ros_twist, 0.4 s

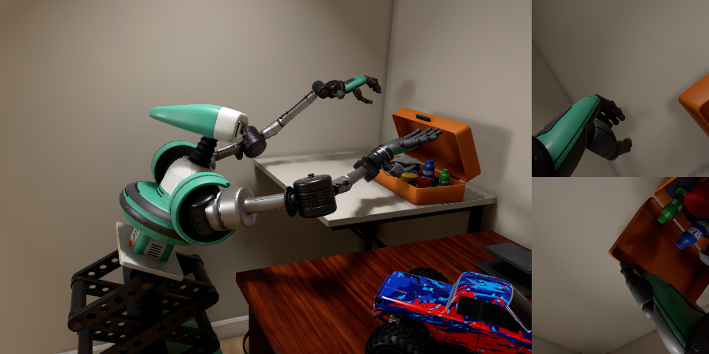R 795 -207 264, 31 2 95, 95 3 -31, 29, tips 56 103 74, 27 143 97, 6 152 104, -18 145 97, -40 123 85. L 902 191 272, 82 0 -58, -57 10 -81, 35, tips 15 -22 124, 22 -72 125, 4 -72 125, -13 -72 122, -28 -74 109. Base. Camera -102 -1298 498, 33 89 -31, 94 -35 1

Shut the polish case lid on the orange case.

right_twist: {linear: {x: -0.016, y: -0.001, z: -0.009}, angular: {x: 0.00, y: -0.02, z: 0.00}}
right_gripper: {position: 0.026}
right_thumb: {thumb_x: 0.000, thumb_y: 0.000, thumb_z: 0.000}
right_index: {index_x: 0.000, index_y: 0.000, index_z: 0.000}
right_middle: {middle_x: -0.003, middle_y: 0.001, middle_z: -0.001}
right_ring: {ring_x: 0.000, ring_y: 0.000, ring_z: 0.000}
right_little: {little_x: 0.000, little_y: 0.000, little_z: 0.000}
left_twist: {linear: {x: 0.000, y: 0.000, z: 0.000}, angular: {x: 0.00, y: 0.00, z: 0.00}}
left_gripper: {position: 0.034}
left_thumb: {thumb_x: 0.000, thumb_y: 0.000, thumb_z: 0.000}
left_index: {index_x: 0.000, index_y: 0.000, index_z: 0.000}
left_middle: {middle_x: 0.000, middle_y: 0.000, middle_z: 0.000}
left_ring: {ring_x: 0.000, ring_y: 0.000, ring_z: 0.000}
left_little: {little_x: 0.000, little_y: 0.000, little_z: 0.000}
cmd_vel: {linear: {x: 0.000, y: 0.000}, angular: {z: 0.000}}
